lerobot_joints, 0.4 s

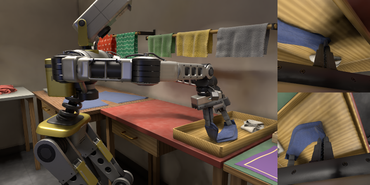R joints 90 17 -95 69 -93 76 -65, 563 -59 843, 15 8 -99, -87 -47 -17, 3. L joints 78 15 -85 49 -111 58 23, 676 105 795, 45 -12 -88, 26 97 0, 3. Torso joints 323. Base. Camera 429 -950 1130, -16 97 -18, 99 16 -2
{"right_j1.pos": 89.5, "right_j2.pos": 17.0, "right_j3.pos": -94.8, "right_j4.pos": 69.5, "right_j5.pos": -92.9, "right_j6.pos": 76.3, "right_j7.pos": -65.1, "right_grip.pos": 3, "left_j1.pos": 77.5, "left_j2.pos": 14.5, "left_j3.pos": -84.9, "left_j4.pos": 49.2, "left_j5.pos": -111.1, "left_j6.pos": 57.6, "left_j7.pos": 23.2, "left_grip.pos": 3, "t1.pos": 323.1, "forward.pos": 0.0, "left.pos": 0.0, "turn_left.pos": 0.0}

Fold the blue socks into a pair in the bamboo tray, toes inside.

{"right_j1.pos": 87.5, "right_j2.pos": 15.1, "right_j3.pos": -93.6, "right_j4.pos": 64.7, "right_j5.pos": -95.6, "right_j6.pos": 68.4, "right_j7.pos": -72.5, "right_grip.pos": 1, "left_j1.pos": 77.5, "left_j2.pos": 14.5, "left_j3.pos": -84.9, "left_j4.pos": 49.1, "left_j5.pos": -111.1, "left_j6.pos": 57.6, "left_j7.pos": 23.3, "left_grip.pos": 2, "t1.pos": 323.0, "forward.pos": 0.1, "left.pos": 0.0, "turn_left.pos": 0.0}
